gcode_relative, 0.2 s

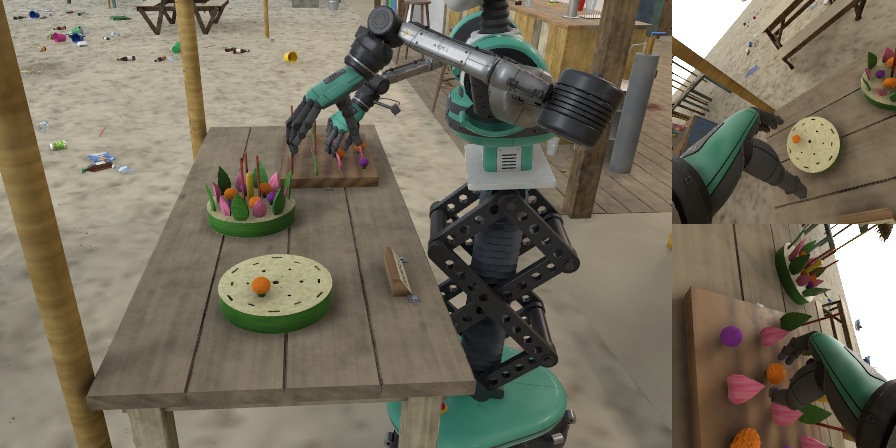R 428 -244 38, 29 -19 -94, 53 85 -1, 45, tips 15 17 124, 24 76 126, 7 77 125, -10 41 66, -22 39 59. L 349 400 281, -1 0 -100, -94 -34 0, 96, tips 15 12 123, 21 -106 124, 4 -106 125, -13 -107 122, -28 -104 102. Base. Camera 169 1365 612, 15 -88 -45, -99 -17 0

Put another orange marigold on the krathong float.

T1 G91 G1 X0.1 Y0.0 Z-6.6 A0.0 B0.1 C-0.5 S41.3
T1 M100 (ring) 0.0 0.0 -1.1
